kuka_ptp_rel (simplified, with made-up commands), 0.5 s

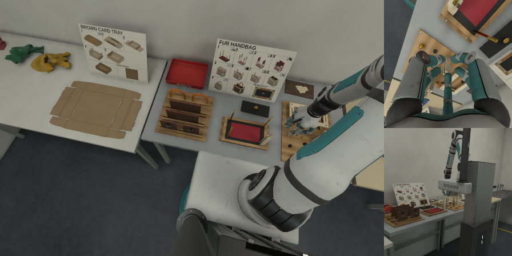R joints 27 31 123 -2 26 -8, 439 -198 169, -1 -2 -100, 96 -29 0, 34, tips 0 -25 147, 24 -8 146, 14 21 146, -14 20 146, -24 -7 146. Torso joints 874. Base. Camera -1 200 938, 38 9 -92, 24 -97 0

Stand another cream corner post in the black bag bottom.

PTP_REL {A1 3.78, A2 6.37, A3 -8.81, A4 1.95, A5 2.56, A6 44.30}
GRIP(33.7)
